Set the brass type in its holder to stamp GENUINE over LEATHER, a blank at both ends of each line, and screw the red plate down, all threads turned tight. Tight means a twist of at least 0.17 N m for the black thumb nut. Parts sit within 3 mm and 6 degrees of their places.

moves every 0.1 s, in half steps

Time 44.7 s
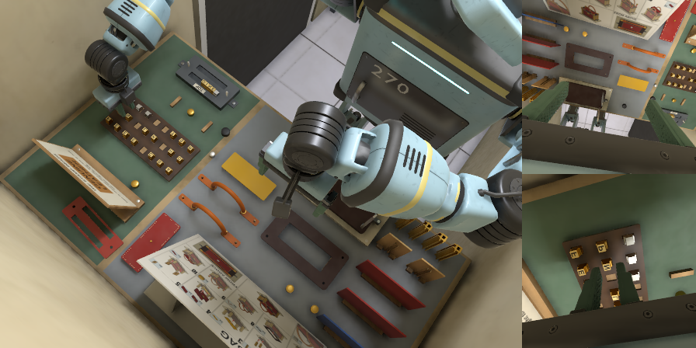C569 R433769399500600500565500576022e483688451 L529683312500600500422500563110e602647295

R494522498
hold
R500502500
hold
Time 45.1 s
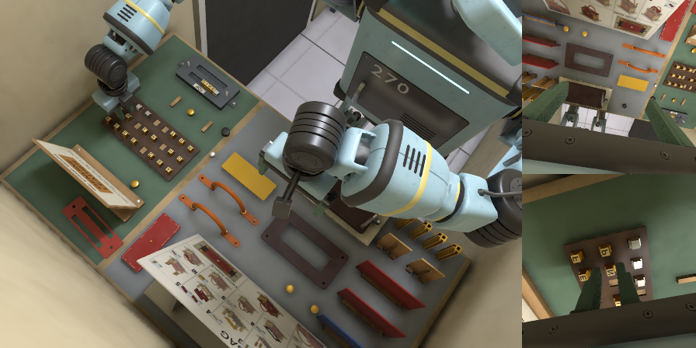C569 R432772399500600500564500576022e483690450 L529683312500600500422500563110e602647295

hold
R500508500
R500514500
R502516501
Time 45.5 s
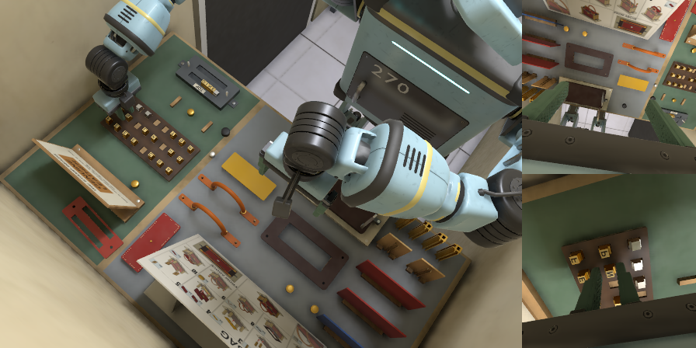C569 R433774399500600500564500576022e483690449 L529683312500600500422500563110e602648295

R500512500
R500506500
hold
R500500500500500500478
